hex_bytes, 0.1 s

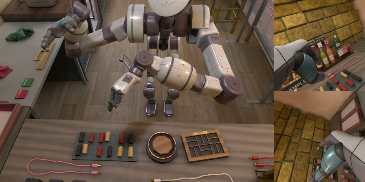R -369 526 723, 28 -15 -95, -89 32 -32, 119, tips 21 -14 152, 30 130 154, 6 130 155. L -139 744 503, -40 81 -42, 28 55 79, 16, tips 21 -31 153, 23 -80 155, 8 -54 93. Base. Camera 981, -3 78 62, 100 4 0

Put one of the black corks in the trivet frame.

8008008008008008000008008008008008008008008008007F37FE88979F79F8BDF108077B07E680F8617E58008077DA800800800
